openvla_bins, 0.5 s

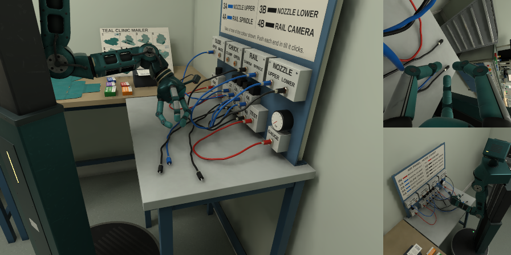R -46 -19 766, 18 87 -46, -78 -17 -61, 27, tips 0 -21 153, 19 11 152, -19 11 153. Base. Camera 444, 2 -89 -46

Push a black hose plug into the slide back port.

114 191 85 145 185 159 46 128 128 128 128 128 128 128 128 128 128 128 128
